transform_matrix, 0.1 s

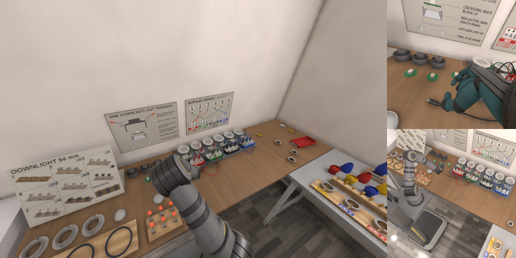R 514 32 67, 16 53 -83, 96 -27 1, 11, tips 15 23 90, 14 56 92, 6 36 62. Base. Camera 20 122 756, 75 -34 -57, -42 -91 0
matrix: 0.222 0.962 0.159 0.514 0.805 -0.273 0.527 0.032 0.551 0.011 -0.835 0.067; gripper: 0.011; thumb: 0.015 0.023 0.090; index: 0.014 0.056 0.092; middle: 0.006 0.036 0.062
base: 0.000 0.000 0.000

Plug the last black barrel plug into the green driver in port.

matrix: 0.199 0.971 0.131 0.512 0.816 -0.238 0.527 0.054 0.543 0.002 -0.840 0.033; middle: 0.006 0.036 0.063
